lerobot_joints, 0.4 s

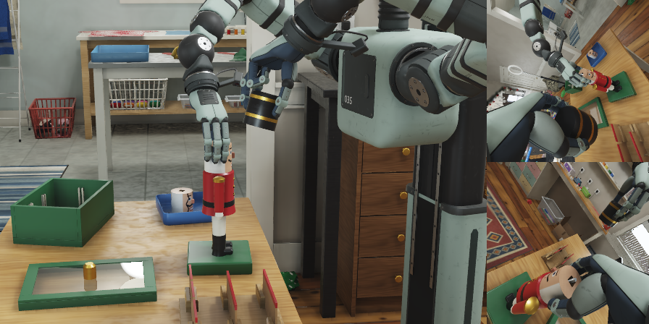R joints 127 7 53 91 12 -31 -70, 467 95 216, 0 1 -100, 4 100 1, 46, tips 13 14 104, 18 73 105, 3 71 105, -11 64 102. L joints 156 71 56 110 64 -33 -111, 447 291 335, 29 7 -96, -37 93 -5, 45, tips 13 -11 105, 20 -69 106, 5 -68 105, -8 -36 46. Torso joints 715. Base. Camera 839 1337 530, -31 -92 -25, -95 32 0
{"right_j1.pos": 126.8, "right_j2.pos": 6.8, "right_j3.pos": 53.0, "right_j4.pos": 90.9, "right_j5.pos": 12.5, "right_j6.pos": -30.6, "right_j7.pos": -69.9, "right_grip.pos": 57, "right_thumb_x.pos": 12.9, "right_thumb_y.pos": 13.5, "right_thumb_z.pos": 104.3, "right_index_x.pos": 17.7, "right_index_y.pos": 73.4, "right_index_z.pos": 105.1, "right_middle_x.pos": 2.7, "right_middle_y.pos": 70.8, "right_middle_z.pos": 105.4, "right_ring_x.pos": -10.5, "right_ring_y.pos": 64.2, "right_ring_z.pos": 102.2, "left_j1.pos": 156.0, "left_j2.pos": 71.0, "left_j3.pos": 56.2, "left_j4.pos": 110.0, "left_j5.pos": 64.5, "left_j6.pos": -32.9, "left_j7.pos": -110.8, "left_grip.pos": 56, "left_thumb_x.pos": 12.8, "left_thumb_y.pos": -11.0, "left_thumb_z.pos": 104.7, "left_index_x.pos": 19.7, "left_index_y.pos": -68.9, "left_index_z.pos": 105.5, "left_middle_x.pos": 4.8, "left_middle_y.pos": -68.5, "left_middle_z.pos": 105.2, "left_ring_x.pos": -8.2, "left_ring_y.pos": -35.9, "left_ring_z.pos": 46.4, "t1.pos": 715.0, "forward.pos": 0.0, "left.pos": 0.0, "turn_left.pos": 0.0}

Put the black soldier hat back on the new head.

{"right_j1.pos": 128.0, "right_j2.pos": 7.0, "right_j3.pos": 53.5, "right_j4.pos": 90.9, "right_j5.pos": 12.8, "right_j6.pos": -31.7, "right_j7.pos": -69.1, "right_grip.pos": 71, "right_thumb_x.pos": 12.9, "right_thumb_y.pos": 4.0, "right_thumb_z.pos": 104.3, "right_index_x.pos": 17.5, "right_index_y.pos": 79.6, "right_index_z.pos": 105.1, "right_middle_x.pos": 2.7, "right_middle_y.pos": 78.0, "right_middle_z.pos": 105.3, "right_ring_x.pos": -10.5, "right_ring_y.pos": 74.5, "right_ring_z.pos": 102.2, "left_j1.pos": 156.2, "left_j2.pos": 71.1, "left_j3.pos": 56.2, "left_j4.pos": 110.1, "left_j5.pos": 64.6, "left_j6.pos": -32.9, "left_j7.pos": -110.7, "left_grip.pos": 37, "left_thumb_x.pos": 14.4, "left_thumb_y.pos": -31.9, "left_thumb_z.pos": 101.4, "left_index_x.pos": 18.9, "left_index_y.pos": -58.4, "left_index_z.pos": 104.3, "left_middle_x.pos": 4.8, "left_middle_y.pos": -58.4, "left_middle_z.pos": 103.2, "left_ring_x.pos": -8.2, "left_ring_y.pos": -36.0, "left_ring_z.pos": 46.3, "t1.pos": 715.1, "forward.pos": -0.1, "left.pos": -0.2, "turn_left.pos": 0.0}
